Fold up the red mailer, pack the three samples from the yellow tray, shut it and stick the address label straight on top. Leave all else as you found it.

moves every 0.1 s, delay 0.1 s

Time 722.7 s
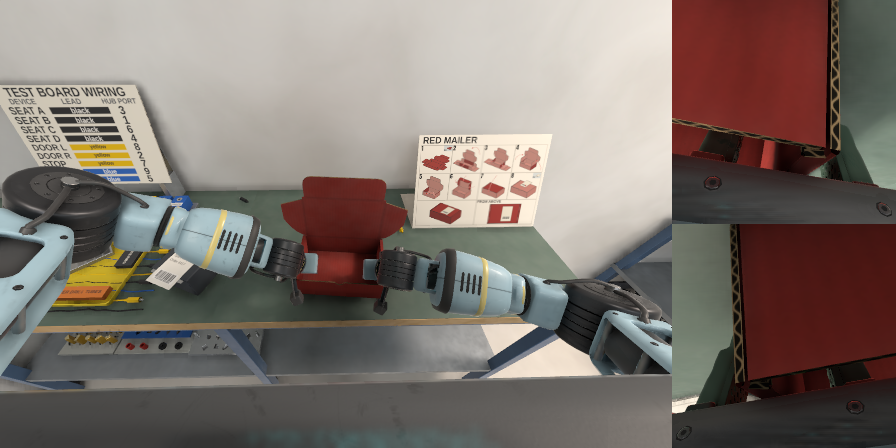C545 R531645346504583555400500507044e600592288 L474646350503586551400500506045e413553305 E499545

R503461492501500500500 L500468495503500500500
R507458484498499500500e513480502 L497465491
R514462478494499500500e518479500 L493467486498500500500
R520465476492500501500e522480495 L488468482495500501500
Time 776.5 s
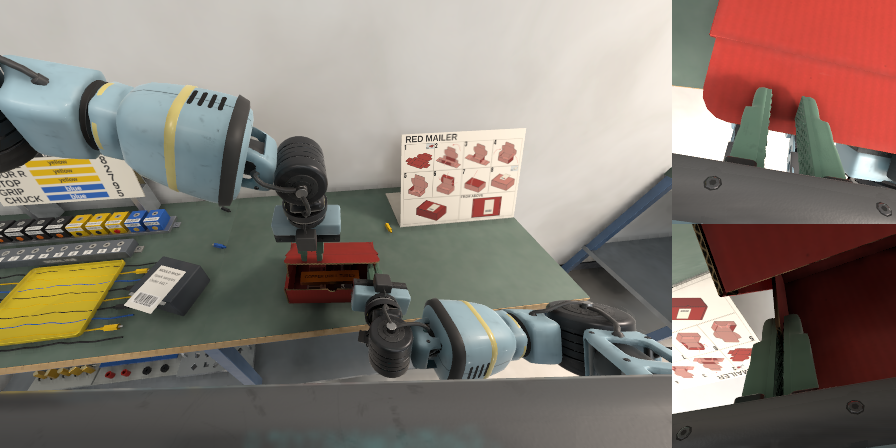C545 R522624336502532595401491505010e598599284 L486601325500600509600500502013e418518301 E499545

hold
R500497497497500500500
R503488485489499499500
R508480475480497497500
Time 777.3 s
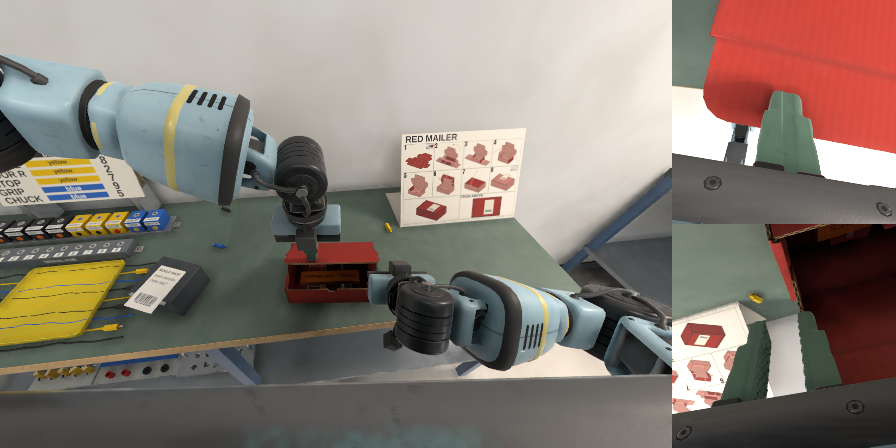C545 R528614326498569573400500498022e605591285 L486601325500600509600500502000e418518301 E499545

R518489496475485492500e514486499
R514491504482478494500
R511495510489472495500
R508497514494469496500
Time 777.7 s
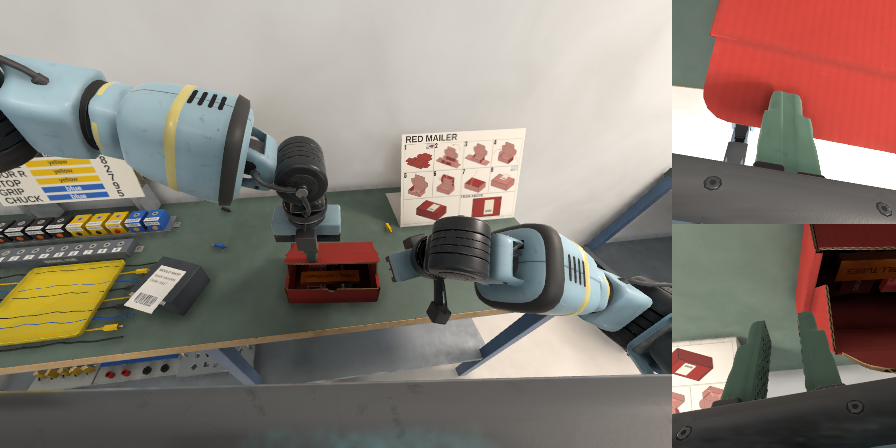C545 R536610325491589545405506470022e611585284 L486601325500600509600500502000e418518301 E499545

R506498515496467497500
R506498515497466498500
R507498515497467498500
R507498515497467497500
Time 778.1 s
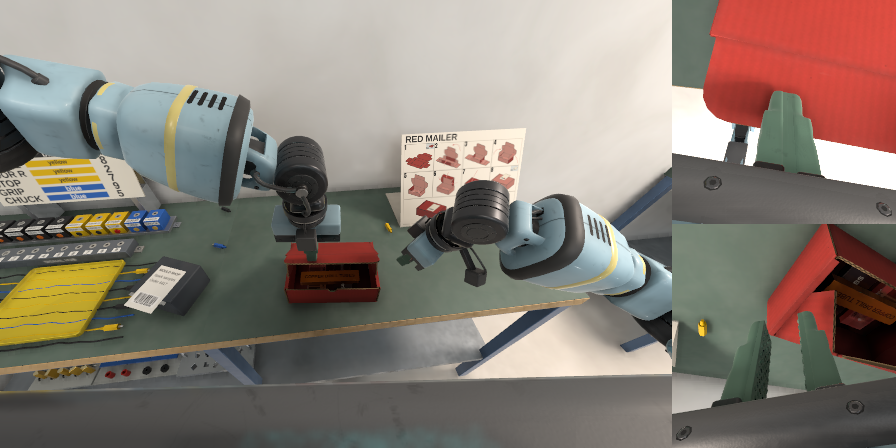C545 R539609332476592530431506428022e619578282 L486601325500600509600500502000e418518301 E499545

R507498514497467497500
R508499514497466497500 L500501500
R504500520497467497500 L499509495
R497502528497469497500 L499519488500499500500
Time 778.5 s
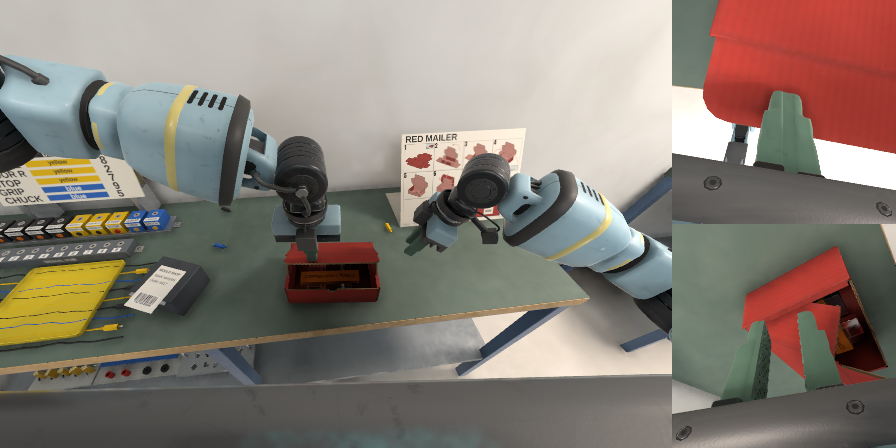C545 R542608338469594511475503403022e618574284 L486601325500600509600500502000e418518301 E499545

R483506538498478498500 L499525485
R469510546499489499500 L499526486
R460513548500496499500 L499527488
R455513545 L499527489
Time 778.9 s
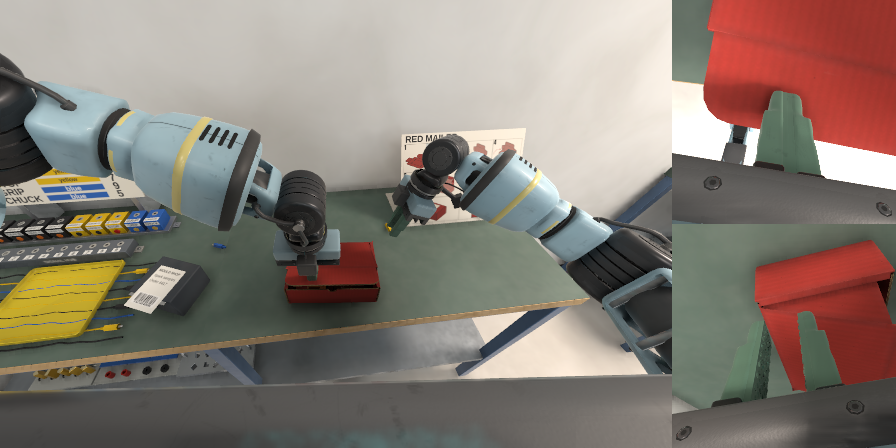C545 R532611355469595498503499400022e602573297 L486612318499600509600500503000e419521302 E499545

R448514532 L500527491
R441516517 L501525493e507511505
R438517507 L500517495e505506503
R438517503
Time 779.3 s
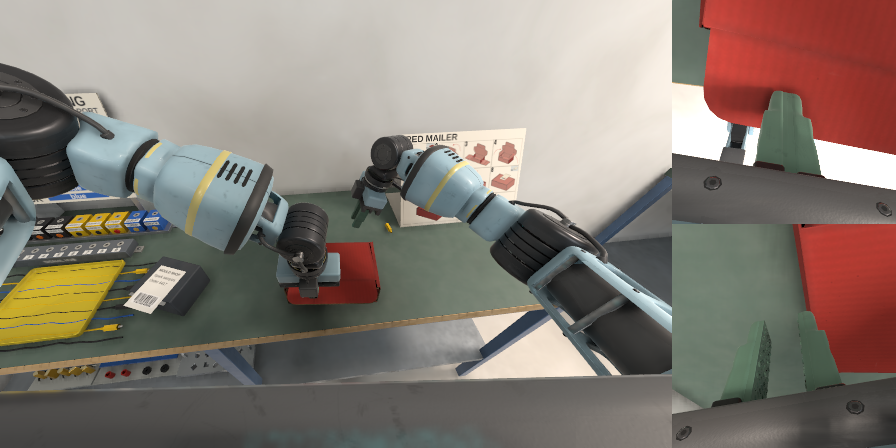C545 R509618367469595498504499400022e576572307 L486623315499600509600500503000e421527304 E499545

R450521500
R468526498
R485520498
R496508500
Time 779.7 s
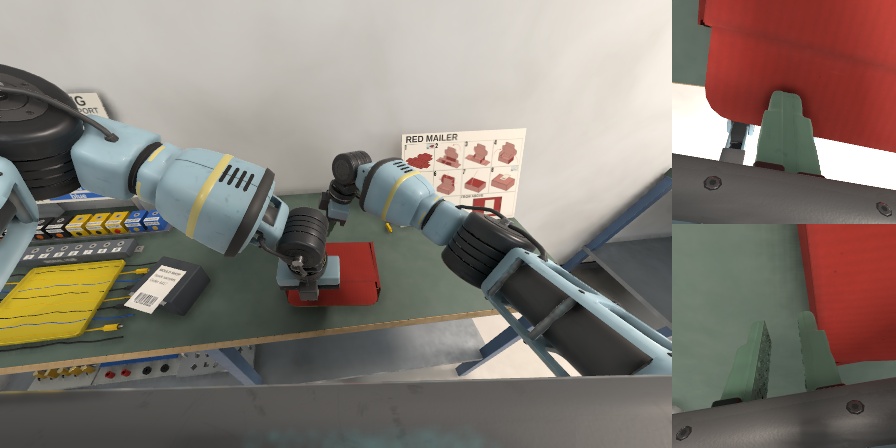C545 R491627367470595498503499400022e557574307 L486623314499600509600500503000e422527305 E499545

L501500500
hold
R500500500500500500478 L500501500
L501510496
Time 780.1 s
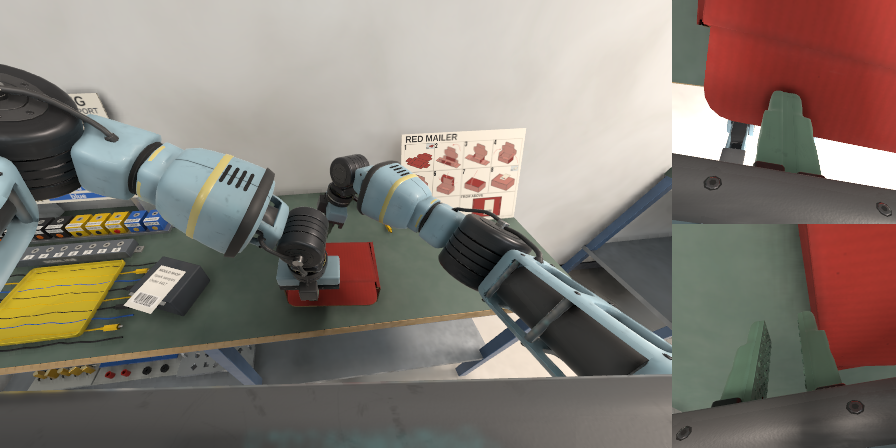C545 R490628367469595499503500400021e555575307 L486623314499600509600500503000e422527305 E499545

R500501500 L502521492
R501512497 L502526491
R503524494500501500500e507511497 L501526493499501499500
R503521491e511511497 L500524496
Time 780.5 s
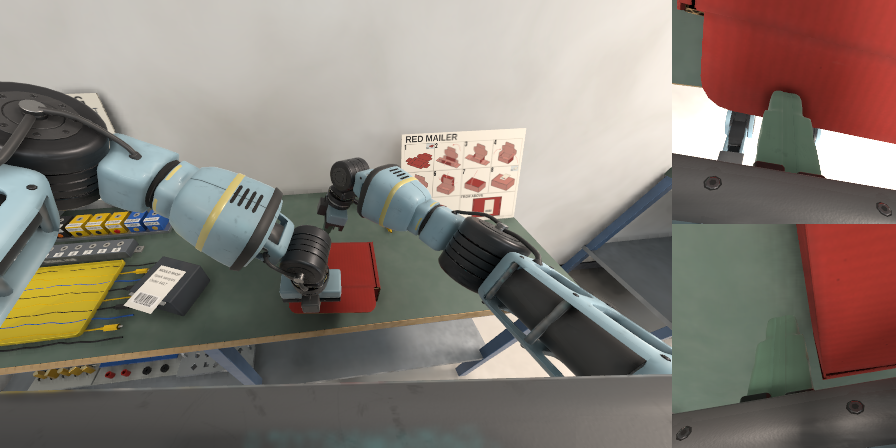C545 R491632366470595499503500400000e556576307 L487632312500600509600500503000e424532306 E499545

R501508489e512508497 L500523498499500500500
R500500492 L500524498
L500522499
R500501499 L499505503499500500500
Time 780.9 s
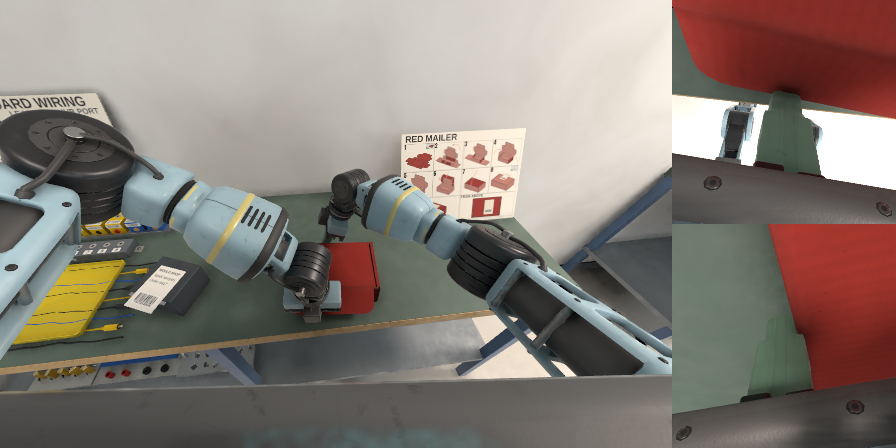C545 R491635363469595500502500400000e560579306 L487641311500600508600500502000e426538308 E499545

L498485507
L499471514e494478496
L499469517502500500500
L500477524504500500500
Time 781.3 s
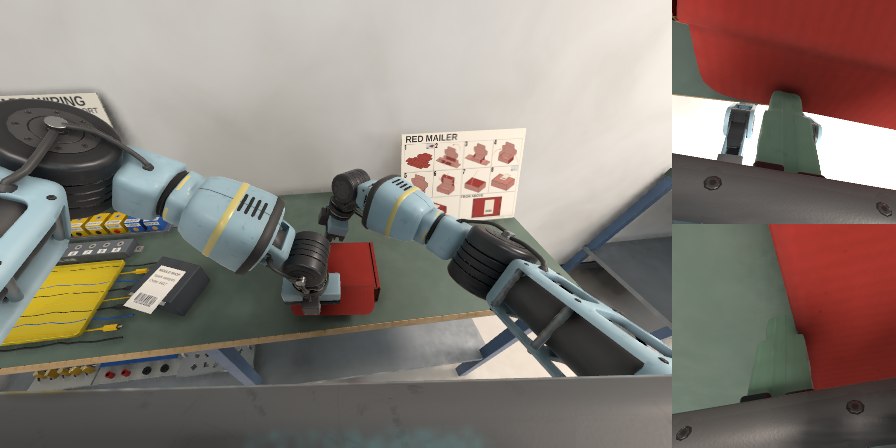C545 R491635363470595500502500400000e560579305 L487634314500600507600500502000e425536307 E499545

L499487529505500500500
L499495532506500500500
L499500532508500501500
L499505528509499501500
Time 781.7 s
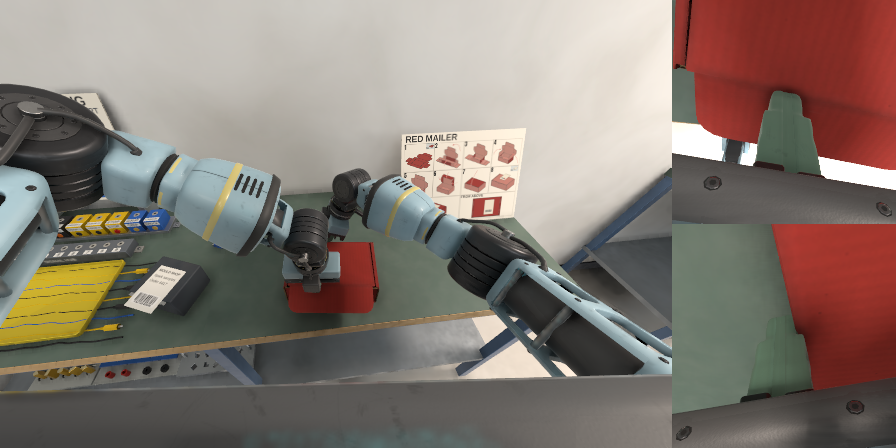C545 R492635363470595500502501400000e560579306 L486630325500599514600500502000e424532306 E499545

L500512508506500500500
L500511498504500500500
L500511495502500500500
L500511494
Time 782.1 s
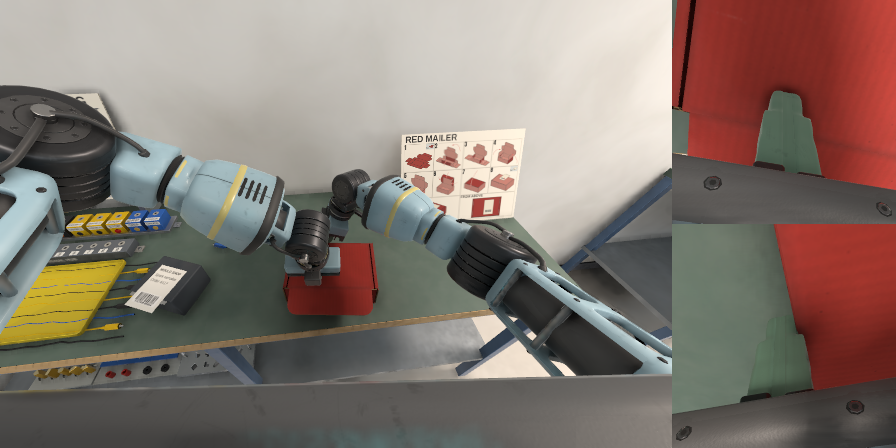C545 R491635363470595500502501400000e560579306 L486631330499597523600500503000e425533307 E499545

hold
hold
hold
L500506495
L500501497e501497500
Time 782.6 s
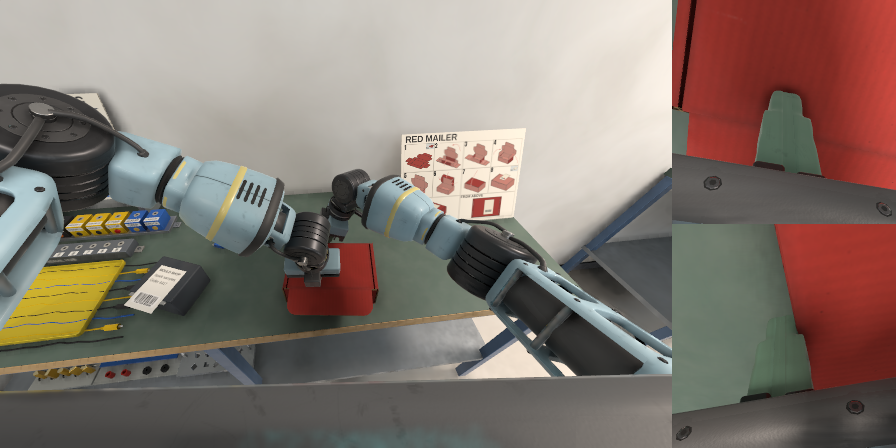C545 R491635363469595500502500400000e560579306 L486630330499597524600500503000e425532307 E499545

L500499503
L500500509
L500506508
L500511501
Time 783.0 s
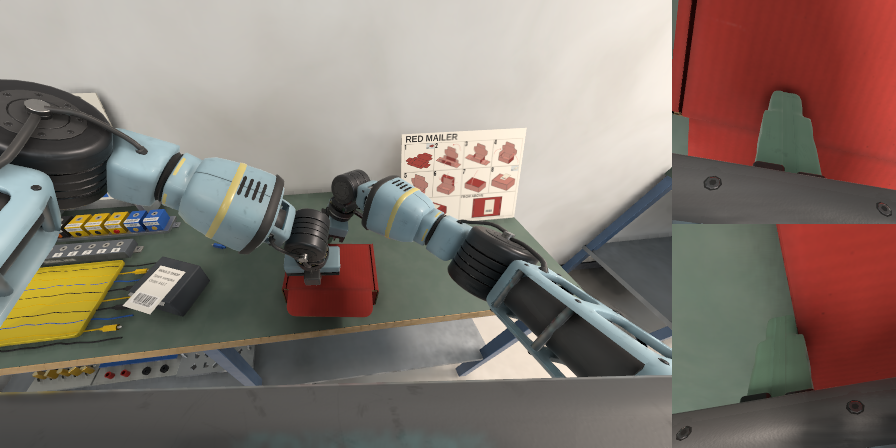C545 R491635362470595499502500400000e560579305 L486630331499597523600500502000e425532306 E499545

L500512496
L500512493
hold
hold
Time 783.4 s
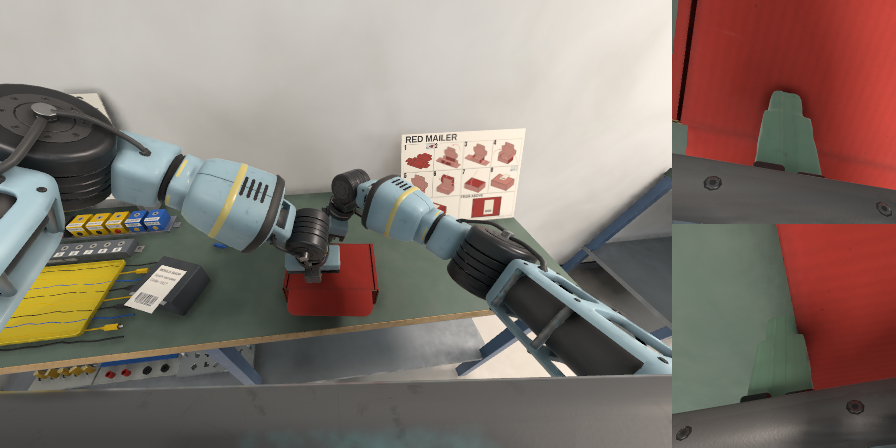C545 R491635363470595499502500400000e560579306 L486630332500597524600500502000e425532307 E499545

L500512493
hold
L500511492
L499503484496500500500
L498495473493501500500
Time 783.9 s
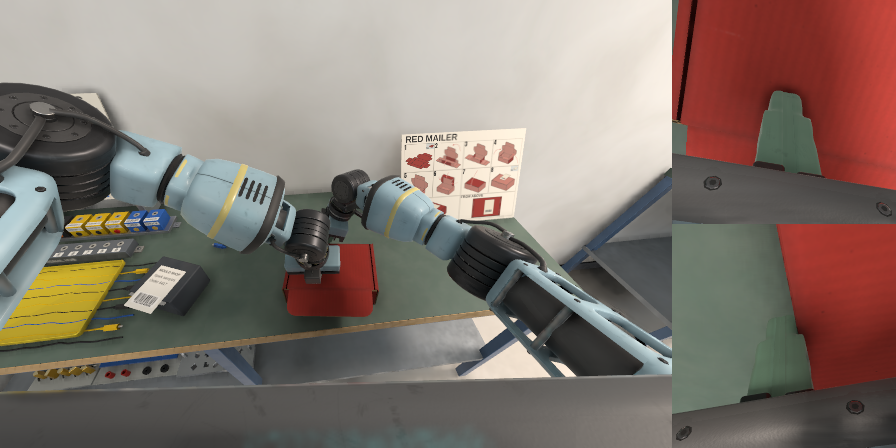C545 R491636362470595499502500400000e560579305 L486630332499597525600500503000e425532307 E499545

L496494463492501500500e493492497
L496498457491500500500e495494497
L497513464492500500500e499507500
L499526478494500500500e502517504
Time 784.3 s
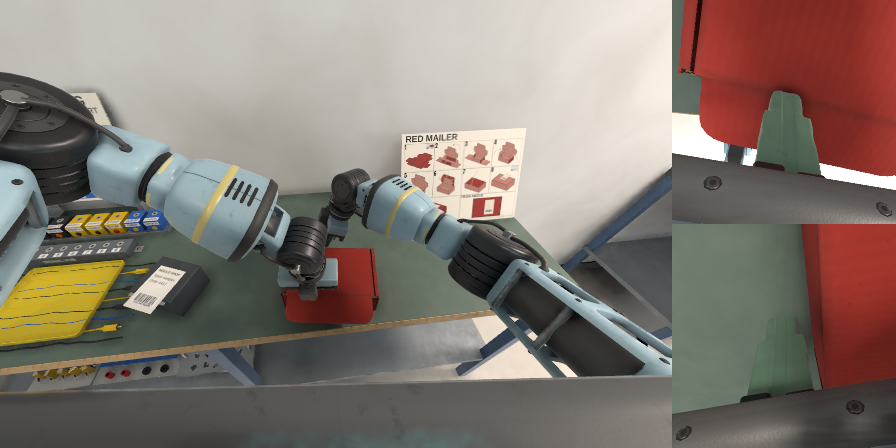C545 R491635362470595499502500400000e560579306 L485629317500599514600500502000e423529306 E499545

L499530490496500500500e505521505
L500529496
L499531498498500500500e501529503
L499532499e496535503
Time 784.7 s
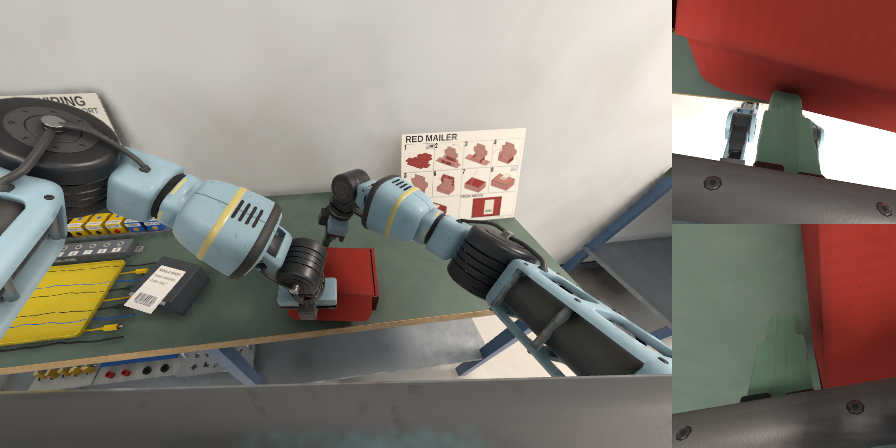C545 R491635362470595499502500400000e560579306 L485638311500600509600500502000e424536307 E499545

L499520502e497523501
L500506502500500500500
hold
hold
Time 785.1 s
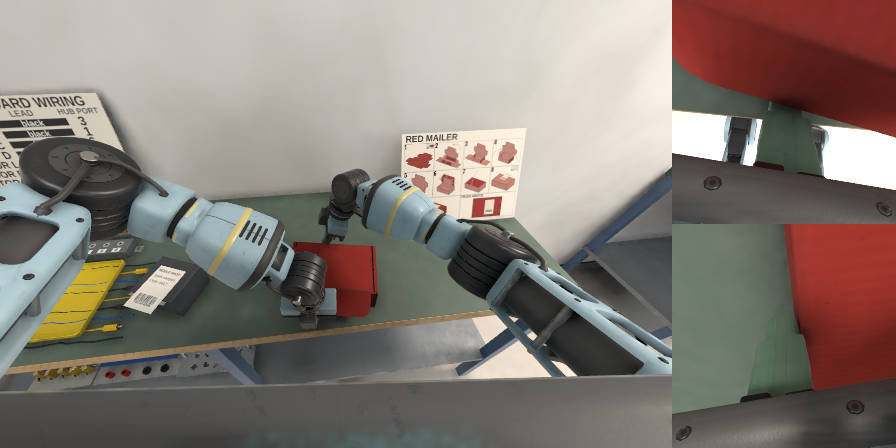C545 R491635362470595499502500400000e560579305 L485647310500600507600500502000e423546307 E499545

hold
R501501499500502500500 L500498502503502500500
R502501499500503500500 L500496503505503499500
R502501499499504500500 L500495504507504499500
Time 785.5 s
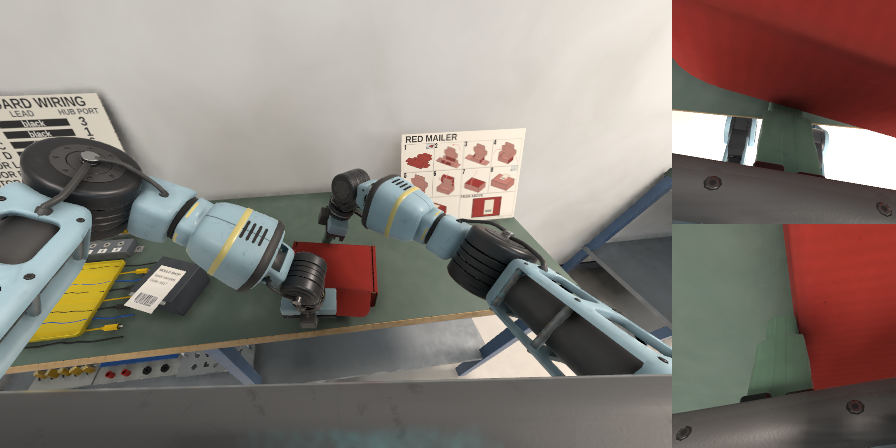C545 R491635363470595500501500400000e560579305 L485647310500600509600500500000e424545308 E499545

R501501499499504500500 L499494505507504500500
R501501498500504500500 L499493505507504500500
R502501498500503500500 L499490506508503500500
R501501498499502500500 L500482509506502500500
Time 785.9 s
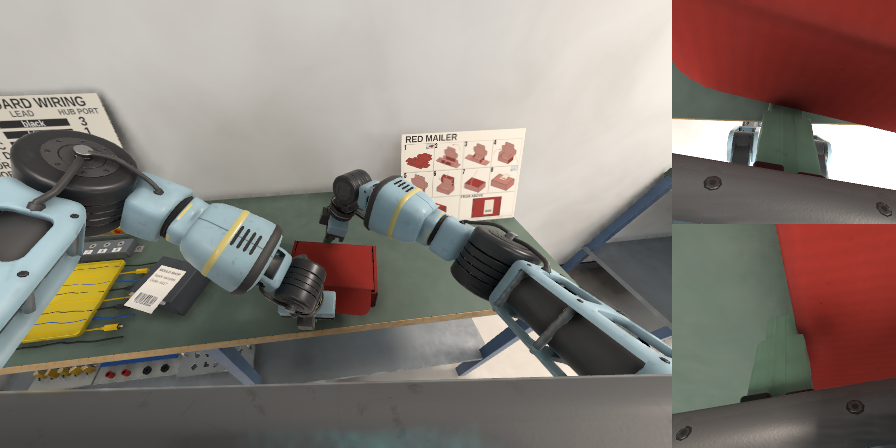C545 R492635363470595502494501400000e562580305 L484644311502598518600499494000e423543308 E499545

L500475513504500500500e497479498
L500473517502500500500
L500475520500500500500
L500481524498500500500
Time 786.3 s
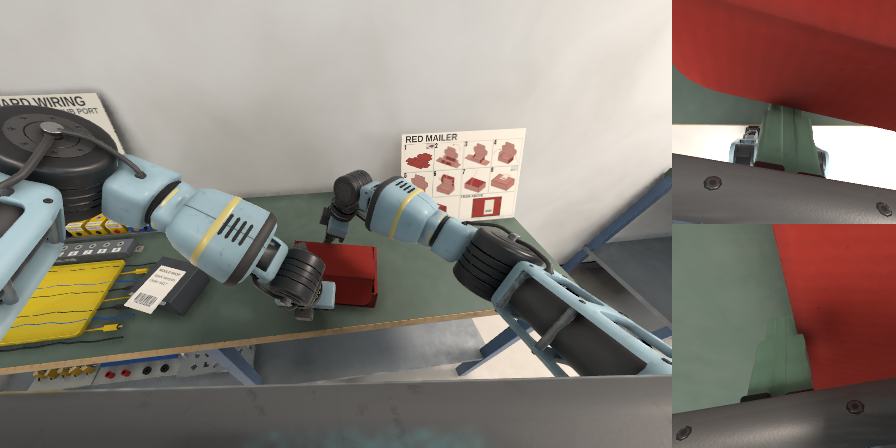C545 R492635362469595503492500400000e562580305 L484635315502597524600500493000e422536307 E499545

L499488527497500501500
L499494528497500501500
L500499527
L500507517501499499500e503504501
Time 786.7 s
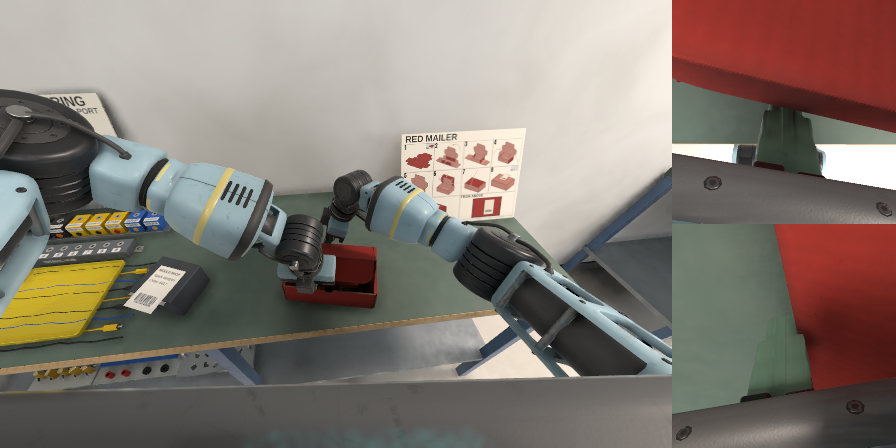C545 R492635362470595503492500400000e563580305 L484629326501598520600500492000e420533306 E499545

L499512505503499499500
L499509497503500500500
L499505494
hold
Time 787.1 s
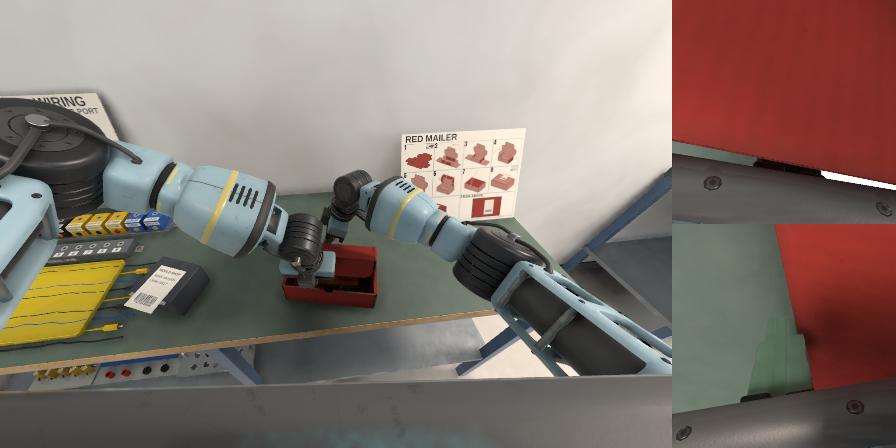C545 R492635362470595503492500400000e562580305 L484633329502598522600500493000e421535307 E499545

hold
hold
R507483502500501500500
R515466502500502500500
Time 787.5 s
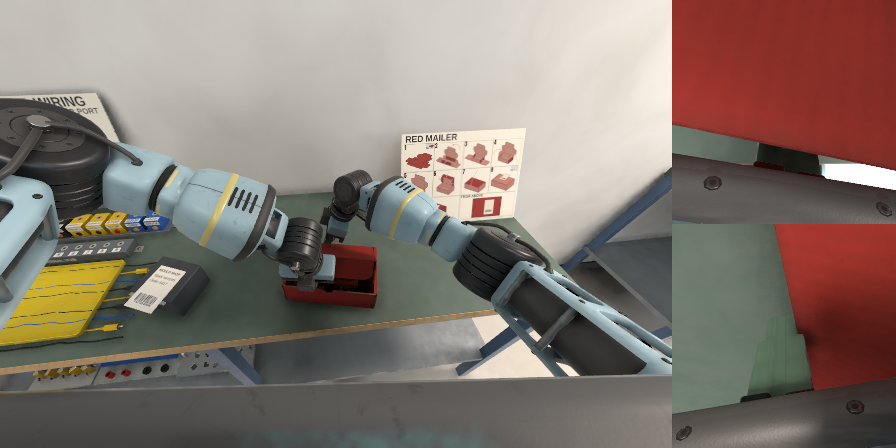C545 R492635362470595502492500400000e562580305 L484633328502597522600500493000e421535306 E499545

R523459492
R529467478499501500500
R532471470
R530475467e546496490
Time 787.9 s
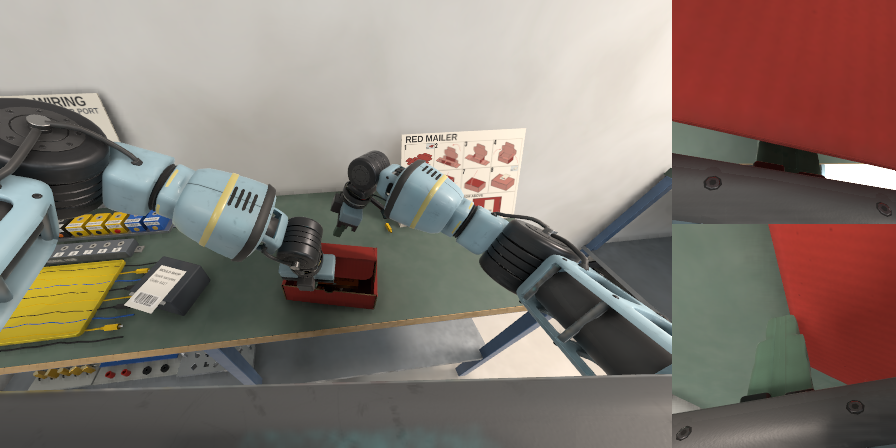C545 R501620358470595504490500401000e576577305 L484633328502597523600500493000e421535307 E499545

R523485465
R515495467
R507504477
R501510487 L500500500501500500500
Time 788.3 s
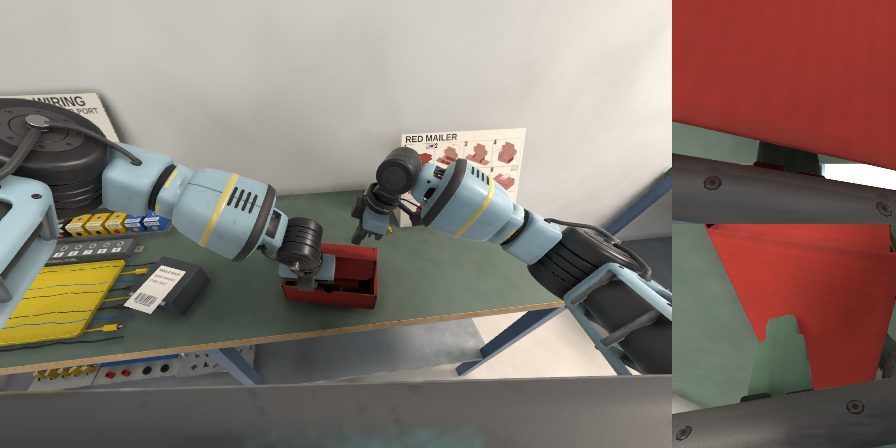C545 R512613344470595504490501401000e592576301 L484633328502597523600500493000e421535307 E499545

R499513491 L500501501505500500500
R499513492 L500501501509500499500
R499515491 L500500501512500499500
R499515493 L500500501513500499500
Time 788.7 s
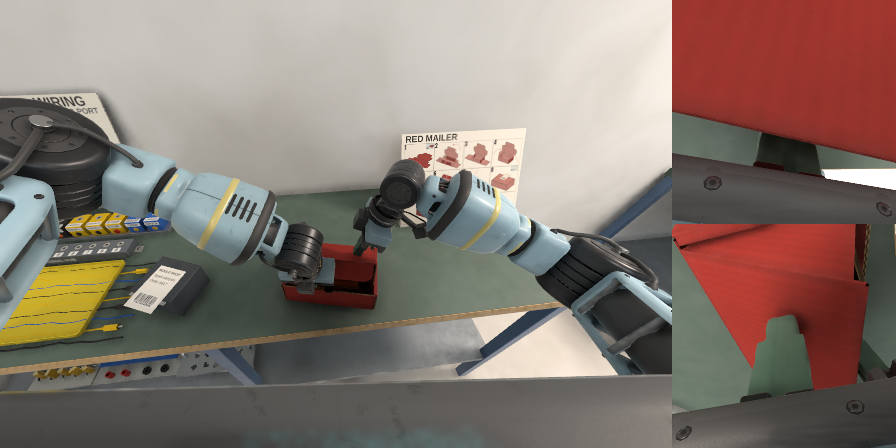C545 R512617339469595504490500401000e594579298 L484634328502596529600500493000e422535306 E499545

R499517493 L501500502513500498500
R500517494 L501499501512500498500e502504501
R500512496 L500499500507500499500
L500498499
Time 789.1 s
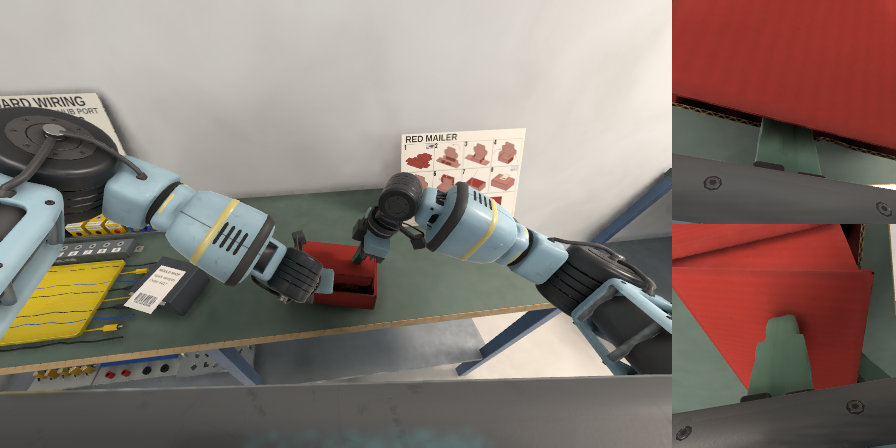C545 R512622336470595503490500401000e595582297 L484634328504588547600499493000e422537307 E499545

L498489494
R500504500 L495479487499500500500
R500511497 L485474481496500501500e483475491
R499519494 L474473478494501501500e473471487
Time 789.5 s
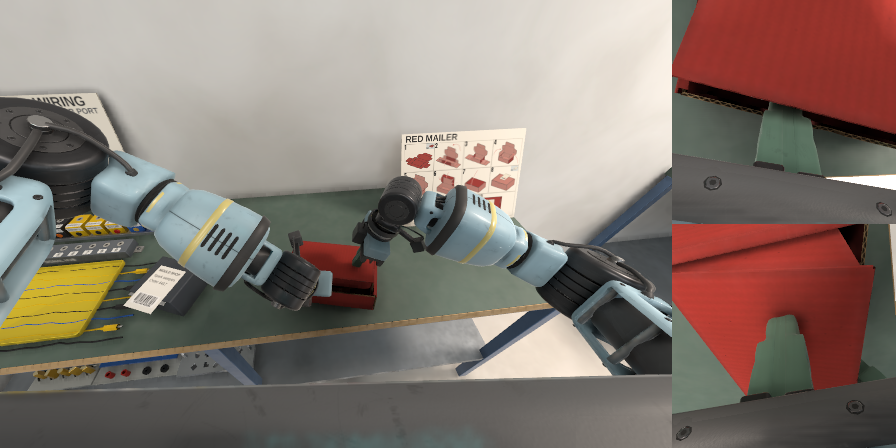C545 R512623336470595503490500401000e595582297 L483629325505588548600499492000e420534306 E499545

R499521495 L468473476493501501500e466471483
R500517496 L468476475492501501500e461482481
R500508498 L473477478493501501500e461491480
R501502499 L478483481494501501500
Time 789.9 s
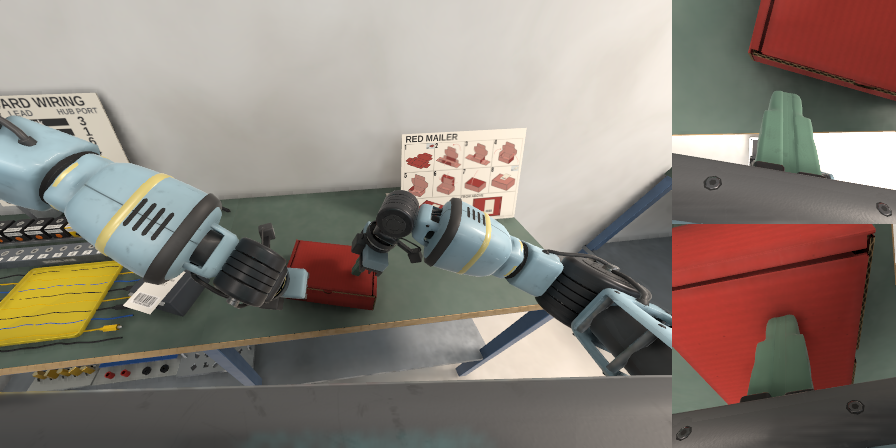C545 R512630334470595503490500401000e595586295 L471617315504592539600499491000e406523299 E499545

R509490503 L487491490497501501500
R518479507
R522474509 L500500500
R522474508
